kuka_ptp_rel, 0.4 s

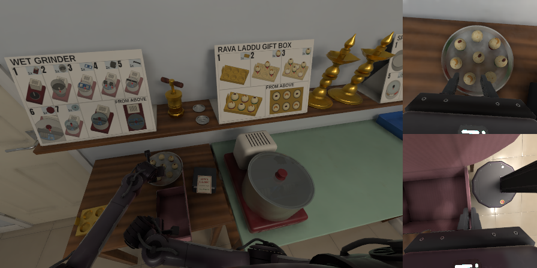R joints 11 -5 -74 81 26 -101 134, 272 108 873, 1 -21 -98, -100 -4 0, 5. L joints 14 16 -27 77 -14 -57 42, 585 158 865, 47 0 -88, 0 -100 0, 50. Torso joints 889. Base. Head -9 46. Camera 134 -10 1602, 69 -11 -72, -15 -99 0

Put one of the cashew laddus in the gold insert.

R: GRIP(0.0)
L: PTP_REL {A1 0.91, A2 -0.53, A3 -1.89, A4 -4.42, A5 2.16, A6 3.38, A7 -0.67}
